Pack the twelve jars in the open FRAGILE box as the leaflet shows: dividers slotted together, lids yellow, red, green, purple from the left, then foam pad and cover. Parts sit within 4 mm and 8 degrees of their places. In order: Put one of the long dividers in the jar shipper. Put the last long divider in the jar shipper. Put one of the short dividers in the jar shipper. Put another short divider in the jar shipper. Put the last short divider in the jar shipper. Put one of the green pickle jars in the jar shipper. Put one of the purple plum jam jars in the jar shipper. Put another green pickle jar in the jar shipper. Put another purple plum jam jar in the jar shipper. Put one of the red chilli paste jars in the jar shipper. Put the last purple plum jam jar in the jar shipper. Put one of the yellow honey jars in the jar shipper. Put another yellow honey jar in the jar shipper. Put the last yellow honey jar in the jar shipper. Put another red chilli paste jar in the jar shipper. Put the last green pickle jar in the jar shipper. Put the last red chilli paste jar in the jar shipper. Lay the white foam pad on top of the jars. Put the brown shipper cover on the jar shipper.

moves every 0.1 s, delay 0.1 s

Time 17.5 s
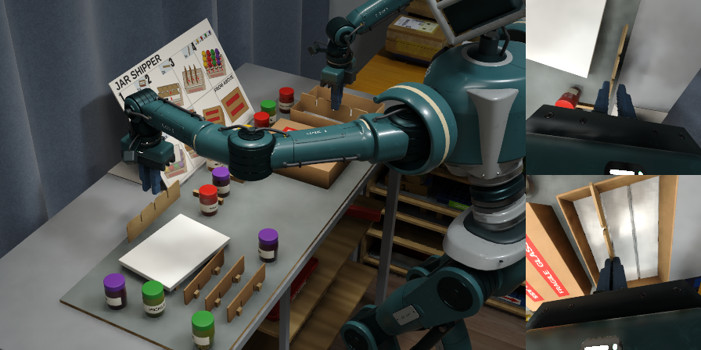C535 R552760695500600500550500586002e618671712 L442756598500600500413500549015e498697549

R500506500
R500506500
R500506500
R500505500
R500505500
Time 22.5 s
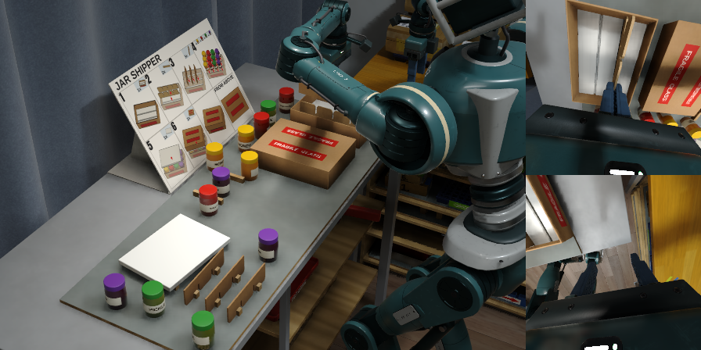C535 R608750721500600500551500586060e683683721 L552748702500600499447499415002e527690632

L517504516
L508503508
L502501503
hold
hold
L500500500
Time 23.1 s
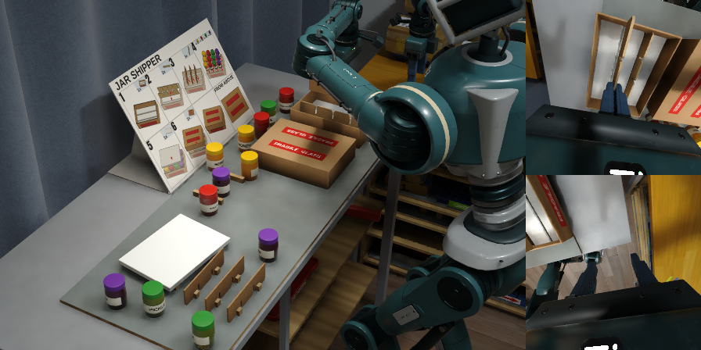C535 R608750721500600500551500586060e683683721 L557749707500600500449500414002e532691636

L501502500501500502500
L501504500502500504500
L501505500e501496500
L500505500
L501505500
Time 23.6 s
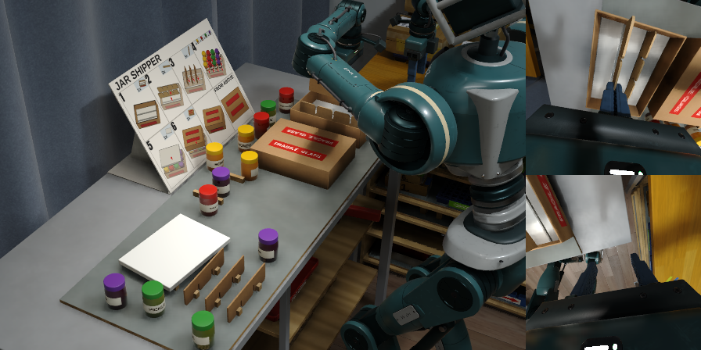C535 R608750721500600500551500586060e683683721 L557751707496600502449500414002e532690636

L501505499
L501505499
L500505499
L500505500
L500505500499500499500
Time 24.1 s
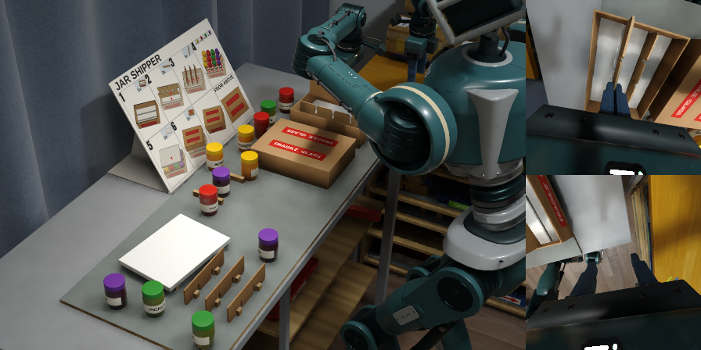C535 R608750721500600500551500586060e683683721 L558754706496600502449500414002e532692636

L499506501
L499506501499500499500
L499506500499500498500
L500505500
L500505500
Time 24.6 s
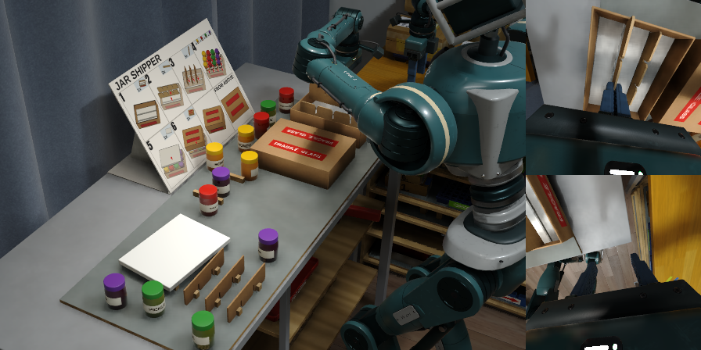C535 R608750721500600500551500586060e683683721 L557757707499600500449500414002e532694636

L500506500
L500506500
L500506500
L500506500
L500506500
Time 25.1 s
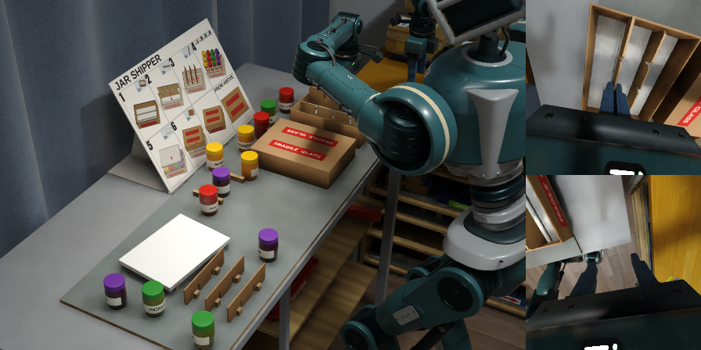C535 R608750721500600500551500586060e683683721 L557760707499600500449500414002e532696636

L500505501
L500505500
L500506500
L500506500
L500506500
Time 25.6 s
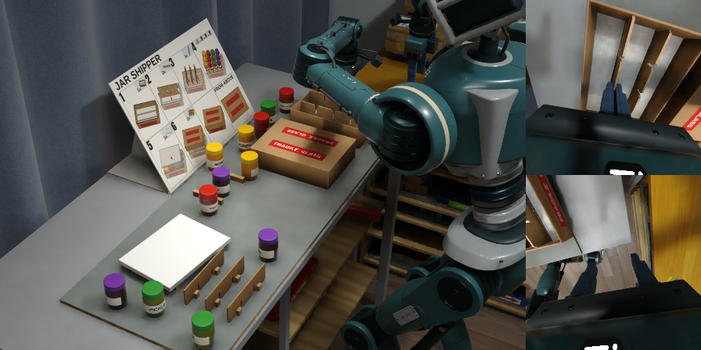C535 R608750721500600500551500586060e683683721 L557763707499600500449500414002e532698637

L500506500
L500506500
L500504500
hold
hold
L500501500500500500511
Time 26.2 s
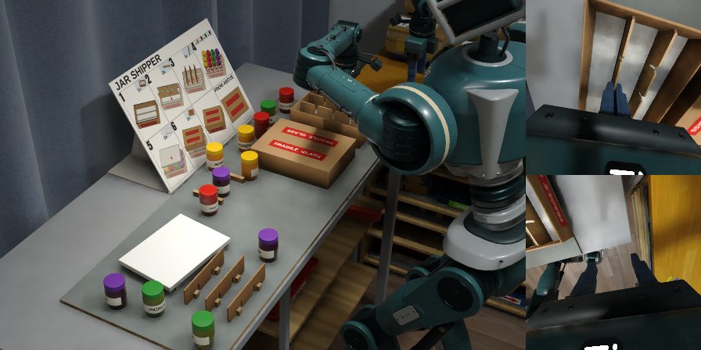C535 R608750721500600500551500586060e683683721 L557765707499600500449500414002e532699637

hold
hold
hold
L500494500
L500485500
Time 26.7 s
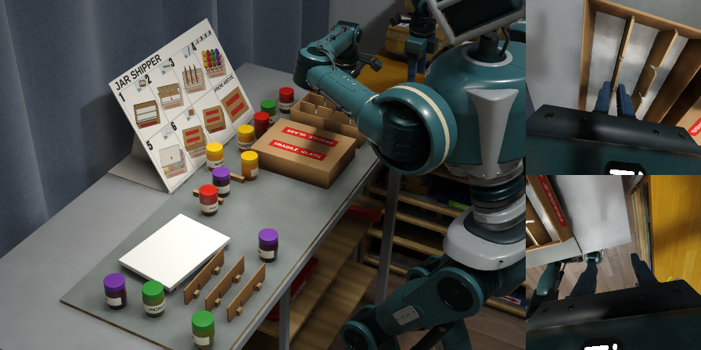C535 R608750721500600500551500586060e683683721 L557765707499600500449500414013e532699637

L498474495500502500500
L495464485500504500500e485475489
L489467473500507500500
L484480460499510500500
L482493451499512499500
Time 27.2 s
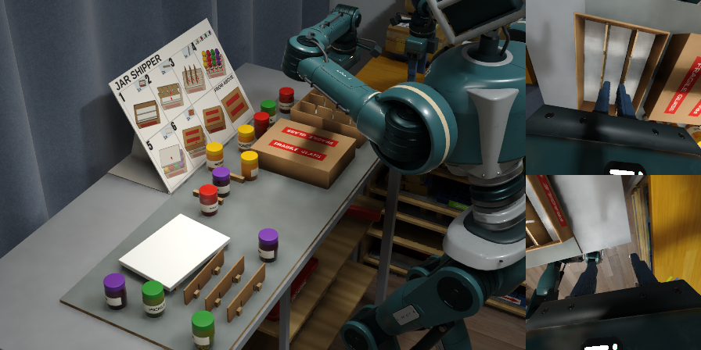C535 R608750721500600500551500586060e683683721 L553750696499600500440500420013e522689628

L481499448500513500500
L481501448500513500500e466496457
L481502448499513500500e470496455
L481503447499513500500e474498454
L481503448499513500500e477500452
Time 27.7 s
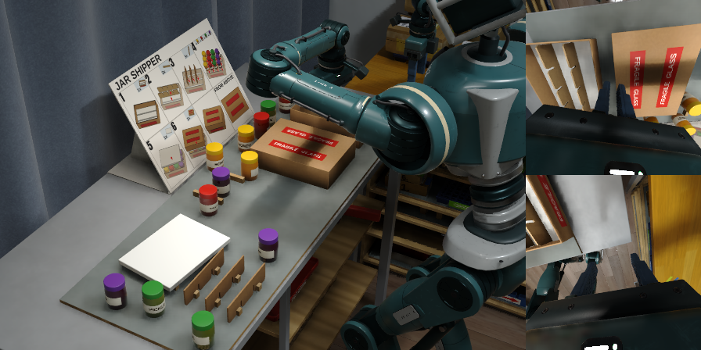C535 R608750721500600500551500586060e683683721 L543751668499600501423500436013e504687604

L481502448499513500500e480502450
L481503447499513500500e483502446
L480503447499513500500
L480503447499513500500
L481502448499513500500
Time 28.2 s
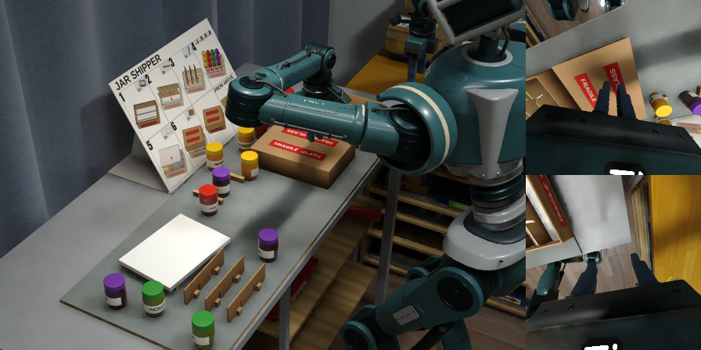C535 R608750721500600500551500586060e683683721 L533752639500600501410500457013e496689574

L481502448499513500500
L480503447499513501500
L481503447499513501500
L481502447499513500500
L481502448499513500500
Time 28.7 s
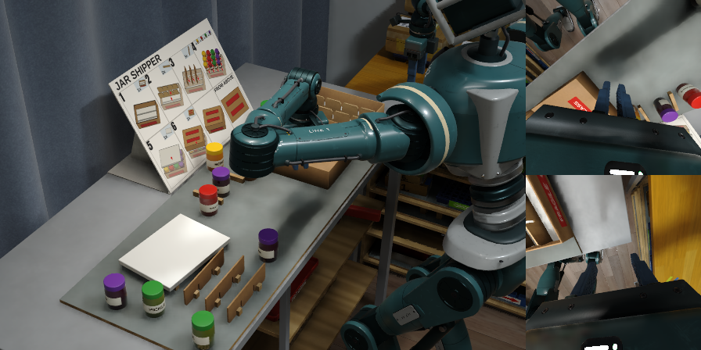C535 R608750721500600500551500586060e683683721 L524753611500600501402500480013e502695539

L480503447499513500500
L481502448499513500500
L481502447499513501500
L481502447499513501500e551518454
L481502447499513500500e551519463
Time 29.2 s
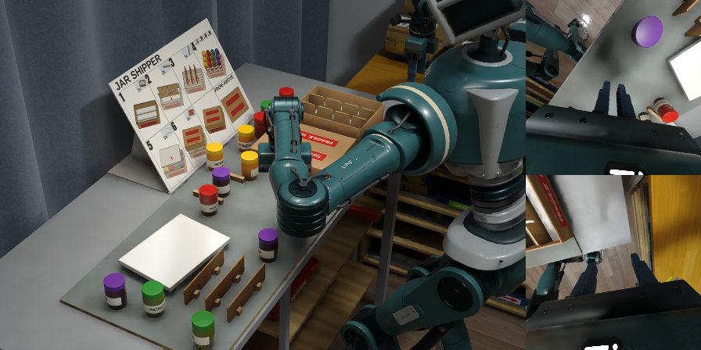C535 R608750721500600500551500586060e683683721 L514754583500600501400500504013e526703509

L481502447499513500500e550516470
L481502448499513500500e546511477
L481502448499513500500e541508483
L481502448499513501500e536505488
L481502447499513501500e532505491
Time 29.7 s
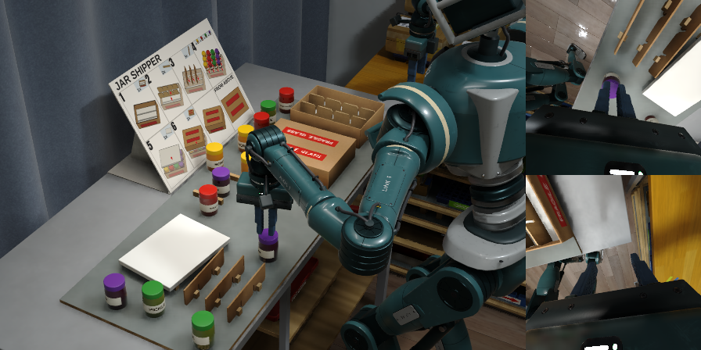C535 R608750721500600500551500586060e683684721 L504755555500600501404500529013e551710497

L481501449499513500500e526503493
L482501451499512500500e519501496
L485501459499510500500e513500497
L489501472499507501500
L493501484499504501500
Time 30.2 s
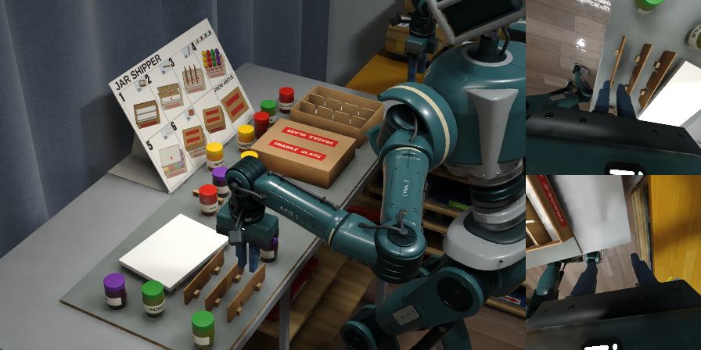C535 R608750721500600500551500586060e683683721 L496755532500600500412500547013e560711495

L497500493500502500500
hold
hold
L500510502
L501521503
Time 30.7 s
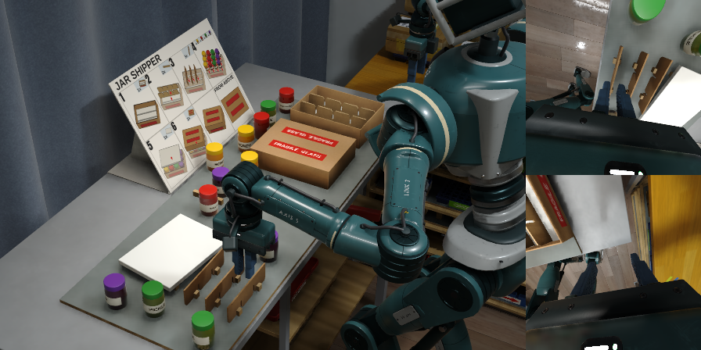C535 R608750721500600500551500586060e683683721 L495757531500600500412500548013e560710494

L501524503e503505500
L500522502
L500520501
L500516500
L500509500
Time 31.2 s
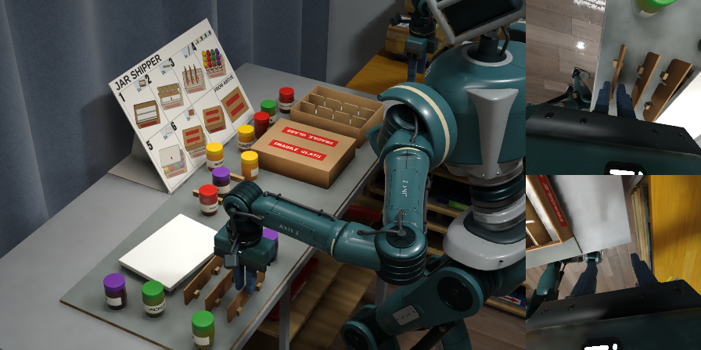C535 R608750721500600500551500586060e683683721 L495768531500600501412500548013e561712495

hold
hold
L500499500500501500487
hold
hold
hold
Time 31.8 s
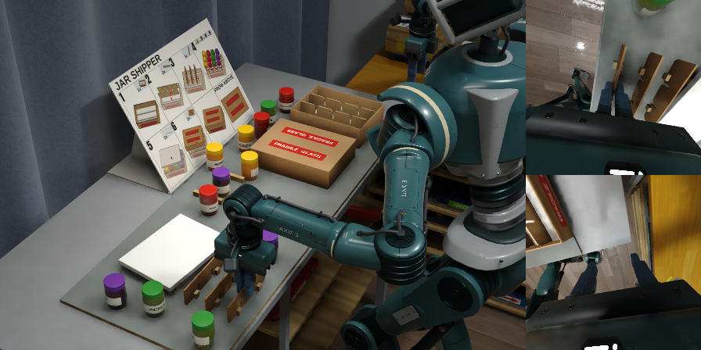C535 R608750721500600500551500586060e683683721 L495769531500600501413500549003e561711495

L500499500
L500490500
L501479500e500499500
L502470503e499499500
L502465508
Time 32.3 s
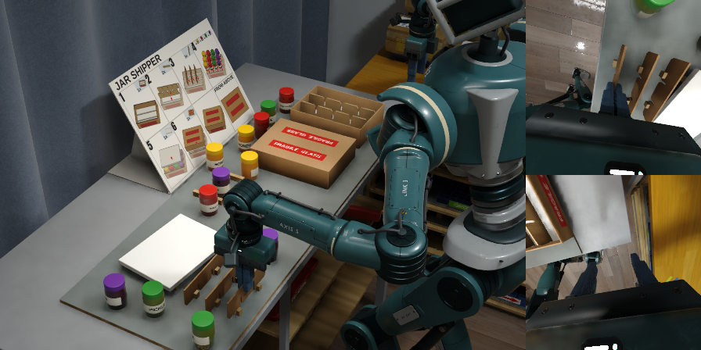C535 R608750721500600500551500586060e683683721 L496763532500600501413500549002e561711495

L505467520e490486500
L509473532e485484501
L511484543e478490504
L513494550500500500500e472496507
L514499554e467497510
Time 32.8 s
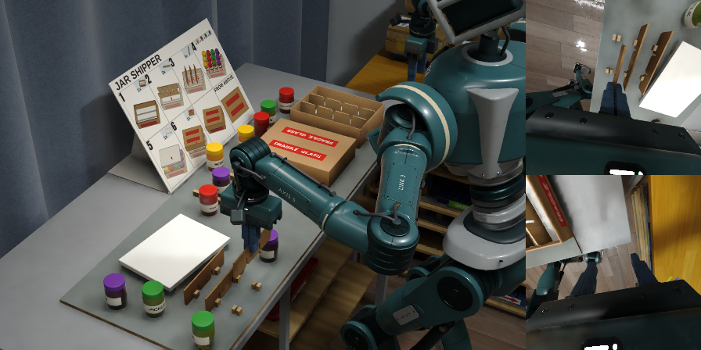C535 R608750721500600500551500586060e683683721 L500749547500600500413500549002e551706496

L514500554e463495513
L514500554e458493518
L515501554e454493524
L515500554
L515500554
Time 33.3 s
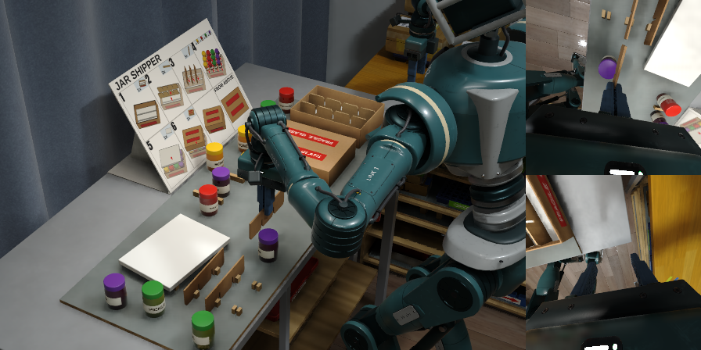C535 R608750721500600500551500586060e683683721 L507749577500600499413500549002e527702508

L514500554501501500500
L514500554
L515499554
L515500554e465491557
L515500554501500499500e471490558
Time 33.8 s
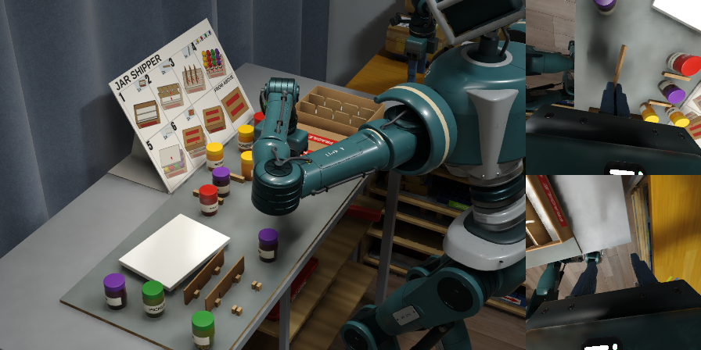C535 R608750721500600500551500586060e683683721 L515749606500600499413500550002e504697535

L514499554e477491560
L515500555e483493563
L515500554e489494561
L514499554e495494560
L514499554501501500500
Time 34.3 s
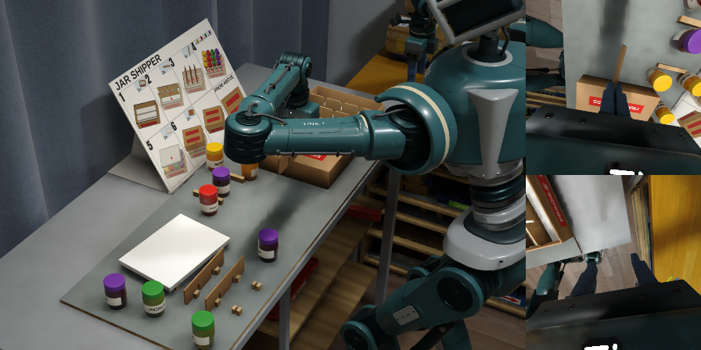C535 R608750721500600500551500586060e683683721 L523749635500600500413500550002e495693569

L515500553
L515500554
L514500553
L514500553
L514500553
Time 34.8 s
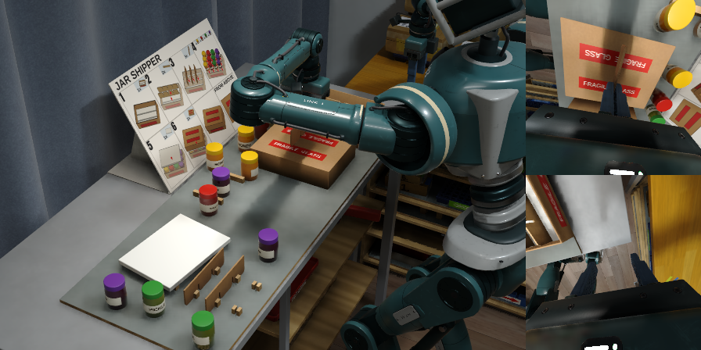C535 R608750721500600500551500586060e683683721 L531749664500600500414500550002e501693599

L514500554e524500548
L514500554e528499546
L513501553501501500500e532500545
L512503550
L511505545
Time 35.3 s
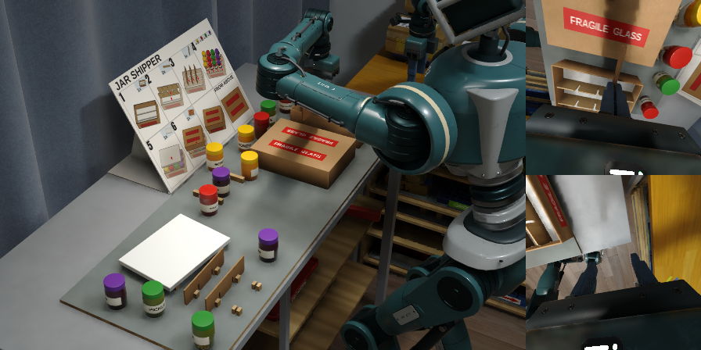C535 R608750721500600500551500586060e683683721 L539749693500600500414500551002e517694624

L508507533
L504507522
L500504511
L499501503500500500500
hold
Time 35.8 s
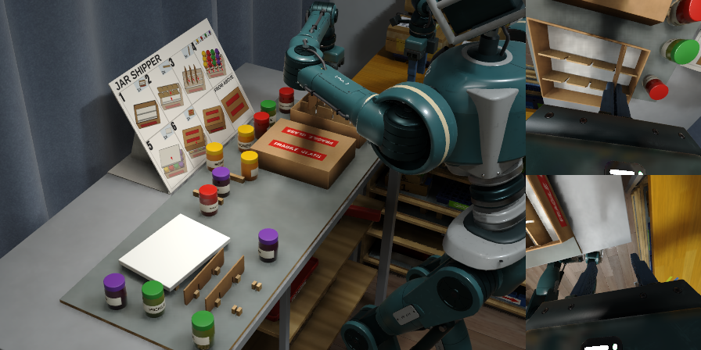C535 R608750721500600500551500586060e683683721 L542752707500600500414500551002e527696633

hold
L501505501
L501510501
L501514501
L500516501
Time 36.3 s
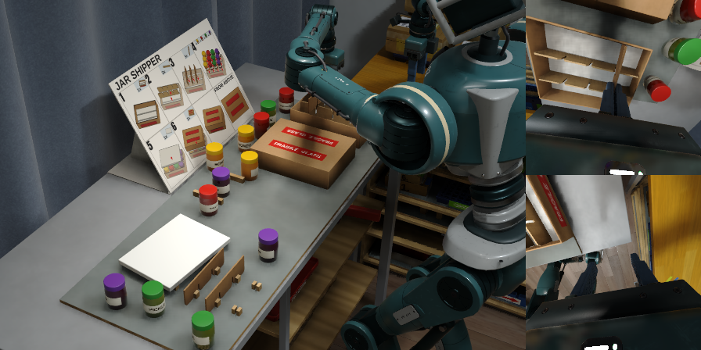C535 R608750721500600500551500586060e683683721 L542756707500600500414500551002e527698633

L500519500
L500521500
L499518500
L499512500499500501511
L500506500
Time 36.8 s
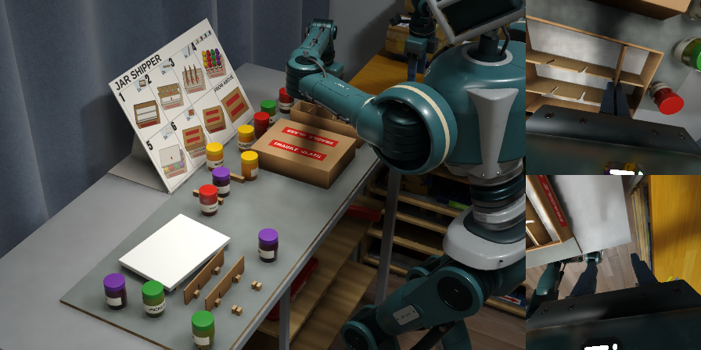C535 R608750721500600500551500586060e683683721 L542765707500600500414500551005e528703634

L501502500500501500500
hold
L500498500e500495501
L500489500
L499478498
